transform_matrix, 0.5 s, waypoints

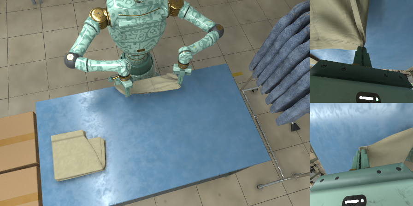R 497 -176 141, 39 -1 -92, -90 -22 -38, 3. L 499 172 145, 38 -15 -91, 36 93 0, 3. Base. Camera 1187 -271 1497, -39 16 -91, 27 96 6
right matrix: 0.195 -0.899 0.392 0.497 -0.977 -0.215 -0.006 -0.176 0.090 -0.381 -0.920 0.141; gripper: 0.003
left matrix: -0.849 0.365 0.383 0.499 0.332 0.931 -0.151 0.172 -0.412 -0.001 -0.911 0.145; gripper: 0.003
base: 0.000 0.000 0.000

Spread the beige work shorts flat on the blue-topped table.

right matrix: 0.152 -0.861 0.486 0.574 -0.984 -0.177 -0.006 -0.176 0.092 -0.477 -0.874 0.103
left matrix: -0.836 0.298 0.461 0.577 0.257 0.955 -0.149 0.173 -0.485 -0.006 -0.874 0.107; gripper: 0.000
